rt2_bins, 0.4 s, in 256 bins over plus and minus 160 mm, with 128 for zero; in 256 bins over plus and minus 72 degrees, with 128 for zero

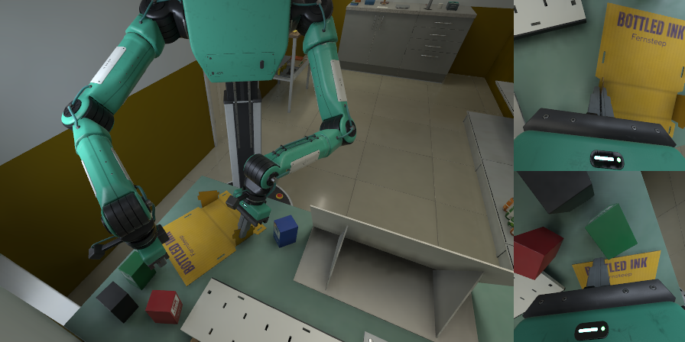R 688 -242 59, -5 5 -100, -81 -59 1, 0. L 609 -29 48, 23 -30 -92, -81 -59 -1, 1. Base. Camera 1039 -8 672, -74 5 -67, 7 100 -1

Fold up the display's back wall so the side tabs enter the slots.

0 126 130 105 128 128 128 255 126 132 136 121 122 128 254 128 128 128
